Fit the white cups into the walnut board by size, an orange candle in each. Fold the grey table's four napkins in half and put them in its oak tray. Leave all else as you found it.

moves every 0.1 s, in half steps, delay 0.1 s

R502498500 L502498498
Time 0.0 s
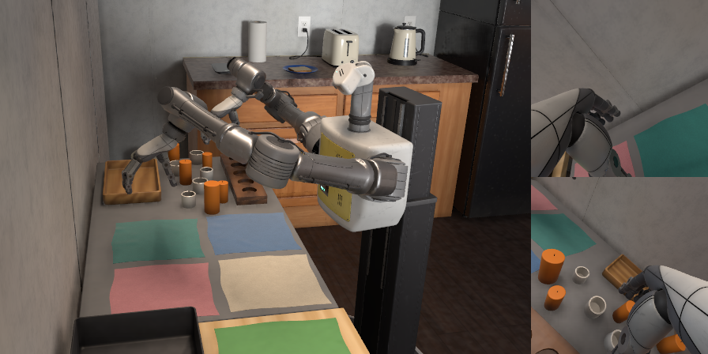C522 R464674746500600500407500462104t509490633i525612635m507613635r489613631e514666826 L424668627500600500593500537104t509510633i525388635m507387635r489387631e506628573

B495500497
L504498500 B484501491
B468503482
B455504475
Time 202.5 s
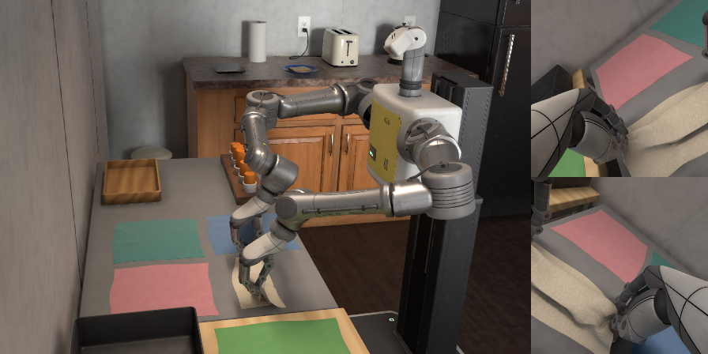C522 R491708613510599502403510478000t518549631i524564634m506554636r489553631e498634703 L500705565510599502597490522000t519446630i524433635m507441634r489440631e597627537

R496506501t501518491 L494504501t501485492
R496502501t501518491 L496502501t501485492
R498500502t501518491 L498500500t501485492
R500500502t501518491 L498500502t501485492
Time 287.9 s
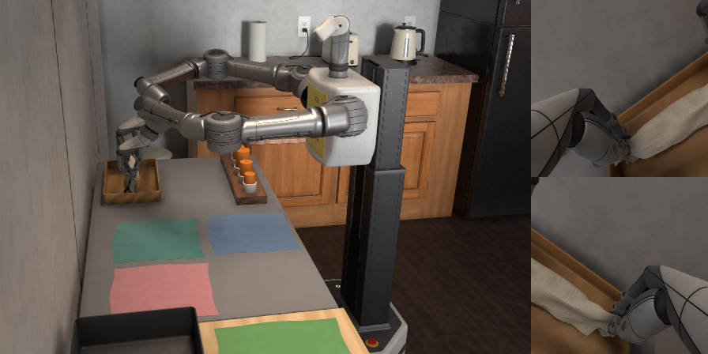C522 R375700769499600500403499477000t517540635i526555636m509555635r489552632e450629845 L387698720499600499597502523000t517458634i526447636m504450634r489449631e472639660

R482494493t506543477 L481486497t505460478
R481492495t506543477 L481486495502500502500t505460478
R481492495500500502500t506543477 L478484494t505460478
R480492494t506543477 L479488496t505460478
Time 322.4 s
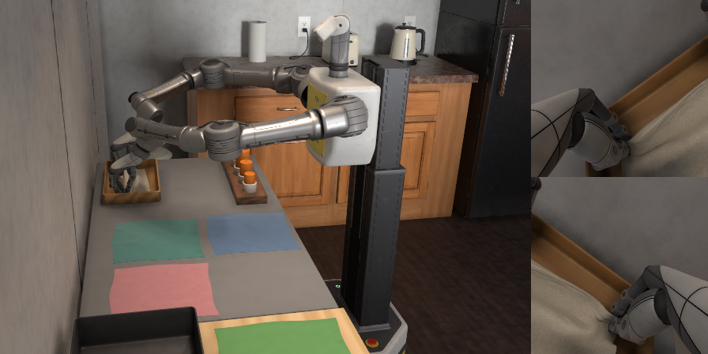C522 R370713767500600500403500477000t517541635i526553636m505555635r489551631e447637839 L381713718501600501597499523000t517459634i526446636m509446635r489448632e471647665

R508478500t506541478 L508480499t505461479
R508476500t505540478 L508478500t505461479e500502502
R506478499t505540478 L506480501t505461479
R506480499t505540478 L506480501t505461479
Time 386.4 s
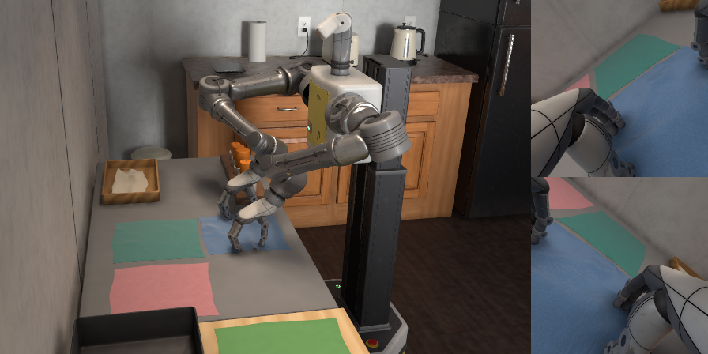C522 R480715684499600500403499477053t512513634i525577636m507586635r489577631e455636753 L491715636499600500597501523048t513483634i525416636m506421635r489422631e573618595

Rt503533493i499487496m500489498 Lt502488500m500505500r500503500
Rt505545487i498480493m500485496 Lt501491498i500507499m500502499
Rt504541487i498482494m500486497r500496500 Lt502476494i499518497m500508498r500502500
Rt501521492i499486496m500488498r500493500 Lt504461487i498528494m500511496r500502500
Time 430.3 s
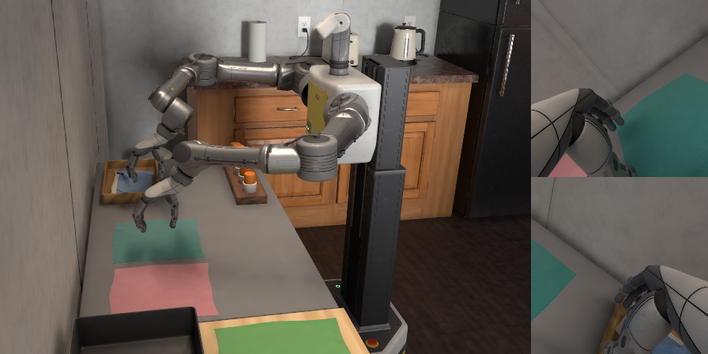C522 R407694700500600500403500478062t512512634i525590636m507590635r489590632e442624794 L428697625498600500597502523062t512488634i525410635m506410635r489409631e534634598

R544516408 L508524486
R540514413 L506526491
R538512422 L503526495
R532518435 L504522497
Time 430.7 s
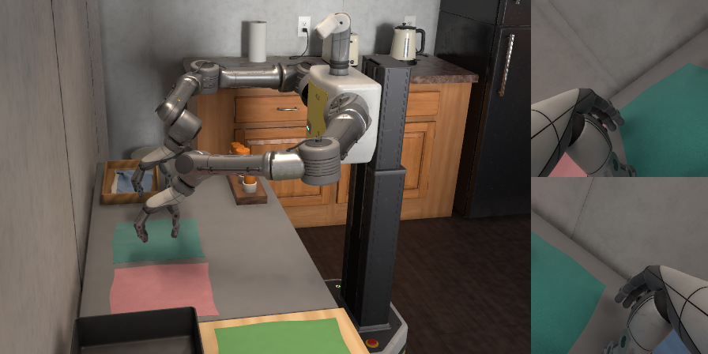C522 R415697680499600500403499478062t512512634i525590636m507590635r489590632e445626774 L429703622498600500597502523062t512488634i525410635m506410635r489409631e536636598

R524530453 L504520499
R514538469 L502516500
R509538482 L502512502
R505532493 L502508502
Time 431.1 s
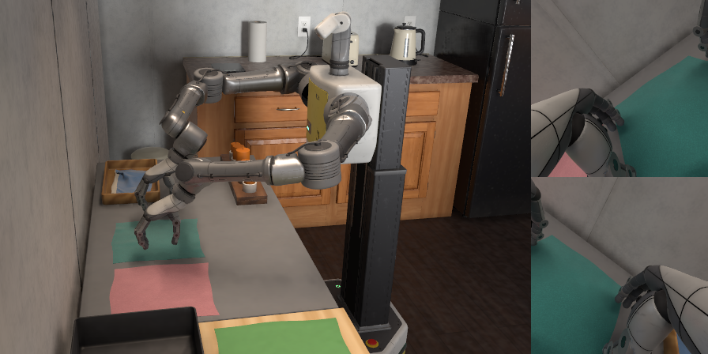C522 R419704670499600500403499478062t512512634i525590636m507590635r489590632e450631762 L429707621498600500597502523062t512488634i525410635m506410635r489409631e536638598

R504522497 L502504502
R502510500 L502502502
R502504502
hold
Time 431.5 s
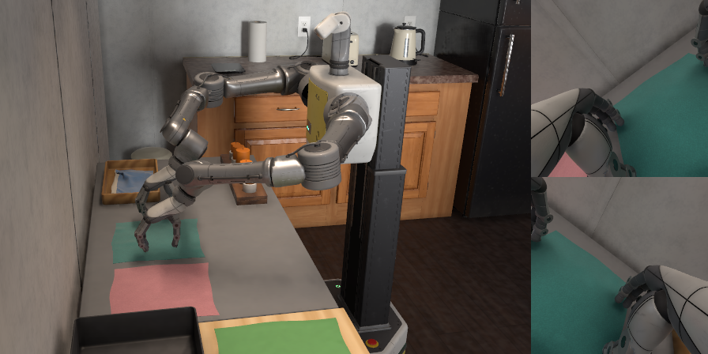C522 R420709669499600500403499478062t512512634i525590636m507590635r489590632e451634760 L430709621498600500597502523062t512488634i525410635m506410635r489409631e536638598

hold
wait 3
R501496504
hold
hold
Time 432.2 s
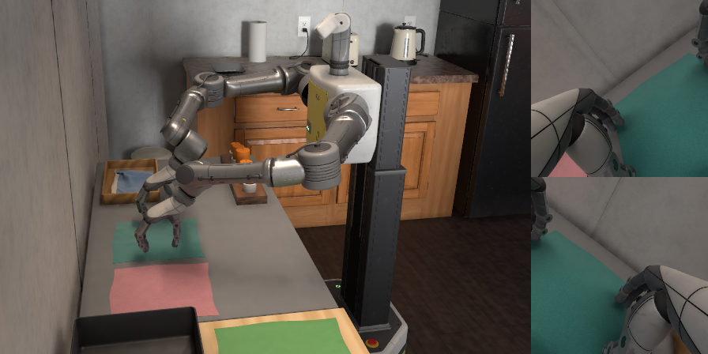C522 R420709670499600500403499478062t512512634i525590636m507590635r489590632e451634760 L430709621498600500597502523062t512488634i525410635m506410635r489409631e536638598

hold
R502500502 L500500502
R500504502 L500504502
R500510502 L498508502
R499512504 L498512502
R499514504 L498512502498498498500
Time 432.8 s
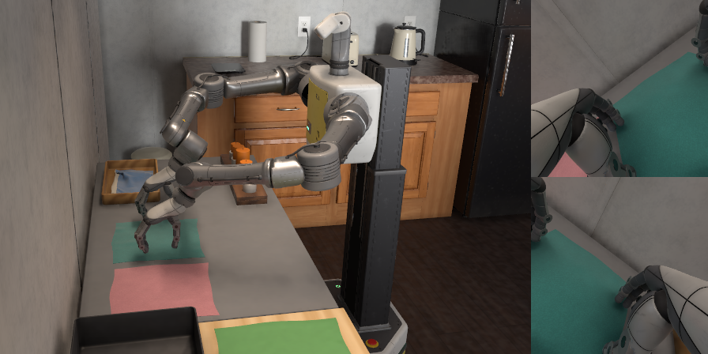C522 R419709670499600500403499478062t512512634i525590636m507590635r489590632e451635760 L429710621498600500597502523062t512488634i525410635m506410635r489409631e535639598

R498512502500498500500 L498512502
R500510502 L498508502
R500506502 L501508504
hold
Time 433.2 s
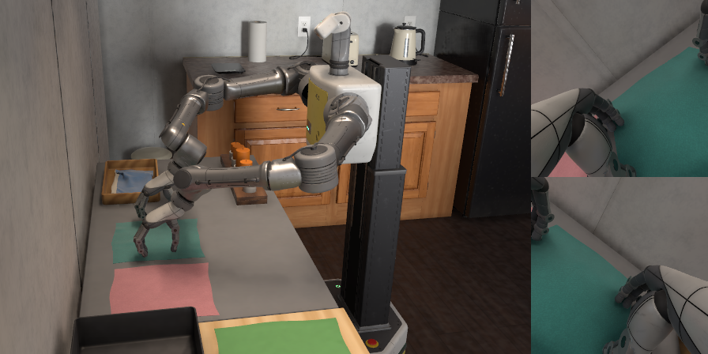C522 R419713670499600500403499477062t512512634i525590636m507590635r489590632e451637760 L429713621499600499597501523062t512488634i525410635m506410635r489409631e534641599

hold
hold
hold
R502502502 L502500502
R502504502 L502502502
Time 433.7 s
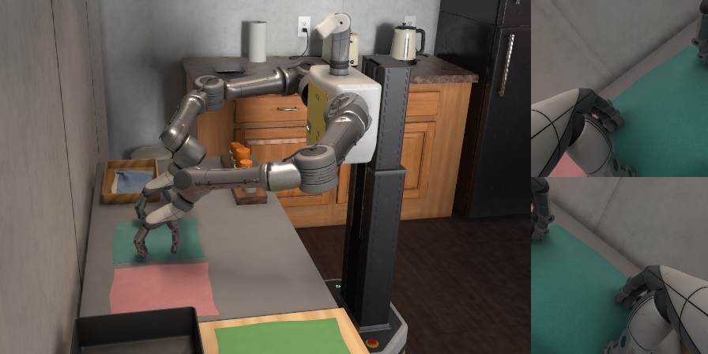C522 R419714670499600500403499477062t512512634i525590636m507590635r489590632e451637760 L429714621499600499597501523062t512488634i525410635m506410635r489409631e534641599

R502508502 L500506502
R501508504 L500508502
R501508504 L502508502
R503506504 L502504502
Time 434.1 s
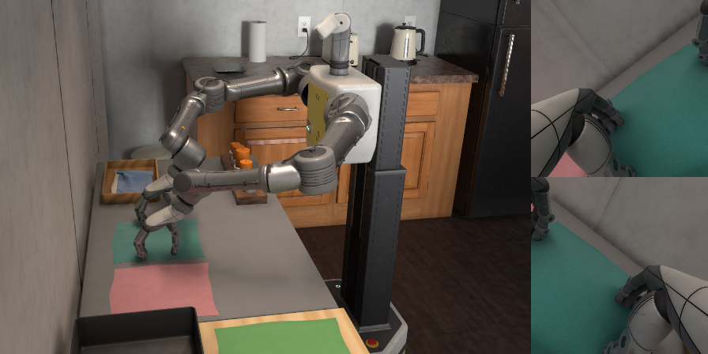C522 R419715669499600500403499477062t512512634i525590636m507590635r489590632e452638760 L428715621499600500597501523062t512488634i525410635m506410635r489409631e533642599

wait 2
R500506502t500499500 Lt500501500
Rm500499500 L502504502
Rt500503500i500498500m500498500r500498500 Lt500497500i500502500m500501500r500502500
Rt501505500i500495500m500495500r500495500 Lt501495500i500505500m500505500r500505500
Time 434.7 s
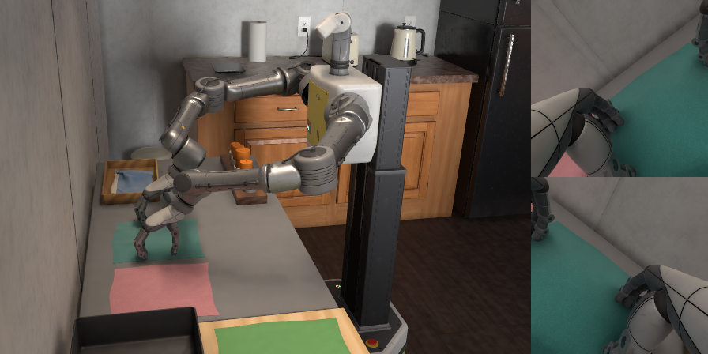C522 R419715669499600500403499477062t512512634i525590636m507590635r489590632e452638759 L429715621499600499597501523062t512488634i525410635m506410635r489409631e533642599

hold
Ri500495500r500495499 Li500505500m500505500r500505500
Ri500496500m500495500r500496500 Lt501495500i500505500m500505500r500504500
Rm500495500r500497500 Li500505500
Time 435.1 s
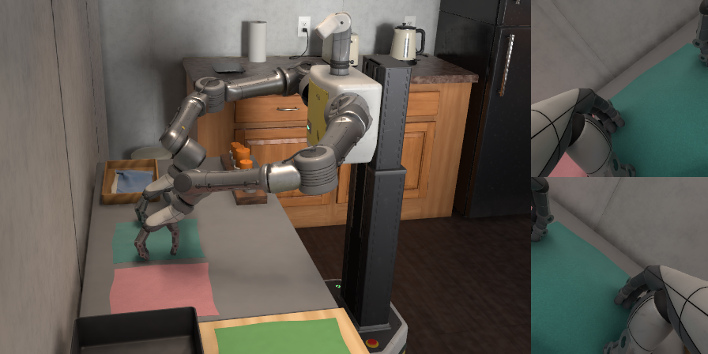C522 R419715670499600500403499477059t512512634i525585636m507589635r489586632e452638759 L429715621499600499597501523057t512487634i525413636m506413635r489414631e533642599

Rt500501500m500495500 Lr500502500
Rm500495500
Rt500508500i500496500m500498500r500498500
Rt502524497i499487498m500494499r500497500 Lt501494500
Rt504540491i498479495m500489498r500497500
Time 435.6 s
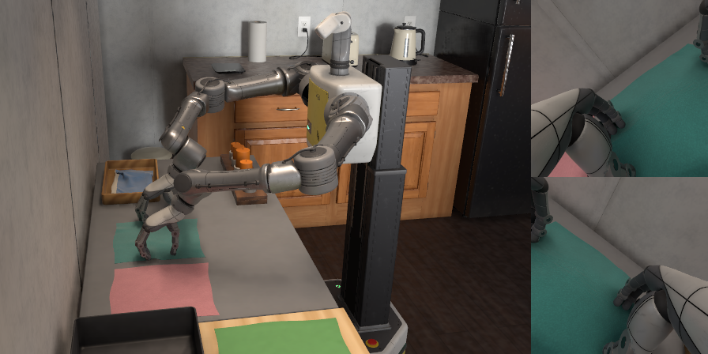C522 R419715669499600500403499477057t512512634i525582636m507586635r489582632e452638759 L429715621499600500597501523054t512487634i525416636m506417635r489418631e533642599

Rt504542488i498479494m500487497r500496500
Rt502524492i499487496m500489498r500494500 Lt501492499i499504499m500502499r500502500
Rt498500501i500497500r500491500 Lt502478497i499512498m500506499r500505500
Rt497491505i501500502m500496501r500491500 Lt503466492i498518496m500509498
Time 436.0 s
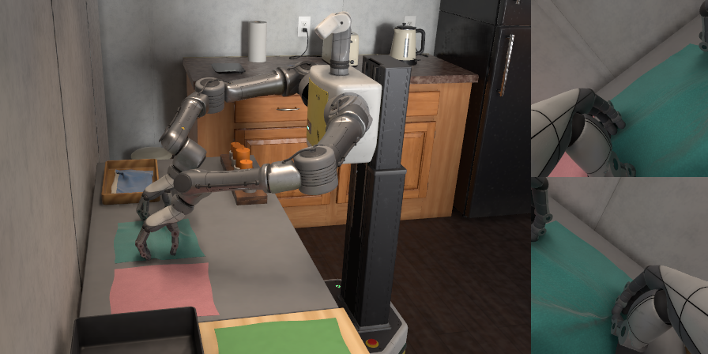C522 R419716670499600500403499477004t519548626i523562631m507575633r489577632e452639759 L429715621499600500597501523052t513486634i525417635m506418635r489418631e533642599

Rt497489505i501501502r500492500 Lt503470493m500508498r500505500
Rt497490504m500498502r500494500 Lt500488497i500507499m500507499r500506500
Ri501502502r500496500 Lt496522505i502486503m500493502r500495500
Rt498493502r500497500 Li502483504m500490503
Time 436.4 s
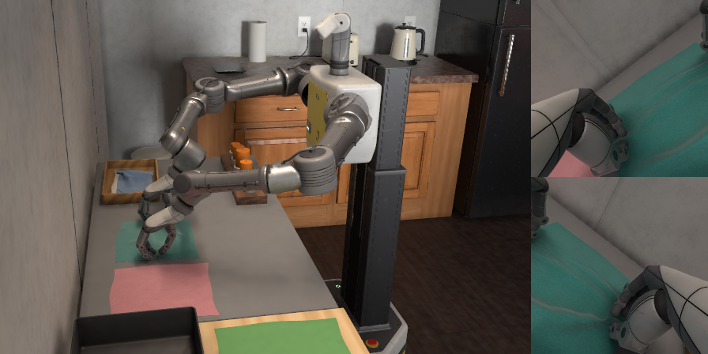C522 R418716669499600500403499477011t517539631i524562633m507571634r489566632e452639759 L428716621499600499597501523009t518456628i523434632m506426633r489425631e533642599

Ri500501501 Li501483503m500488503
Rm500498500r500498500 Lt498511502i501488501m500491502
R500500502500500500500t499497501 L500500502t499508501i500490500
Lt499506501
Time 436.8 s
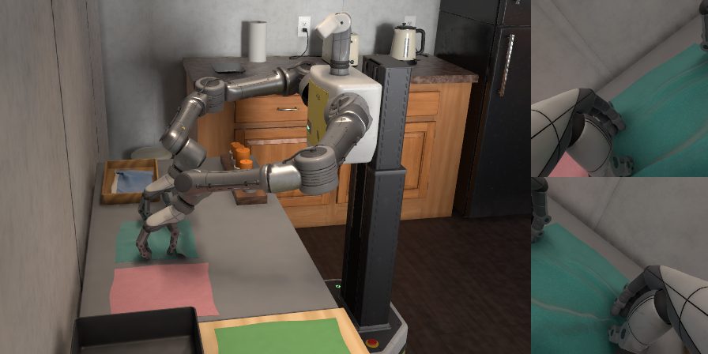C522 R419716670498600500403498477016t516535633i524563635m507571635r489563632e452638759 L429715621498600499597502523043t514478634i525419635m506418635r489418631e534642599

Lt499506501i500501500
L502500502i500505500
Li500505500m500497501
Li500503500
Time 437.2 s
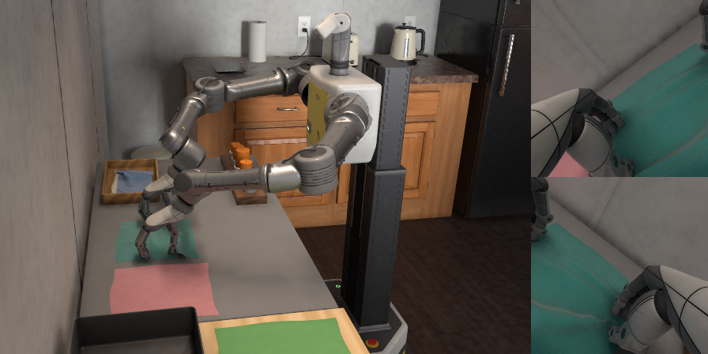C522 R418716669498600500403498477016t516534633i524563635m507569635r489562632e452638759 L429715621499600499597501523049t513480634i525415635m506416636r489418631e533642599

Lm500498500
Li500501500m500499500
Rt500508498i500495498m500496499 L502498502t499504500
R505500503t502522493i499487496m499493498 L502494502m500500501
Rt504534485i497481492m499489496r500499500 L502490502m500501500
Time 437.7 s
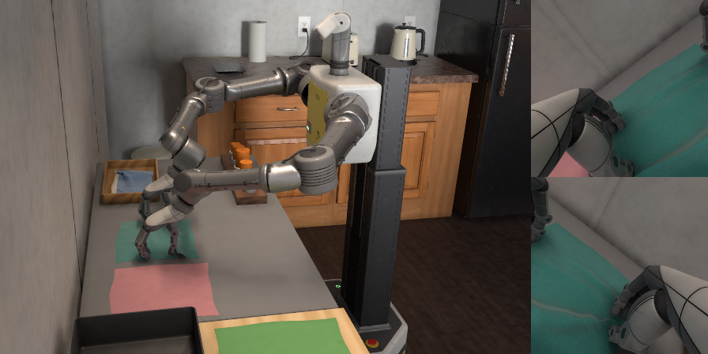C522 R418716669499600500403499477015t516535633i524563634m507569635r489562632e452638759 L429715621499600499597501524048t513481635i525418635m506416636r489418631e533642599

R505498503t503529486i497484493m499490497r500498500 L500486502t500499499m500502499
R505496503t503527487i498483493m500493498r500497500 L505488503t501497499m500502499
Rt503526486i499482492r500497500 L511492506m500502500
R503498504t503527486i498480491m500494498r500496500 L513496506t500498500m500501500
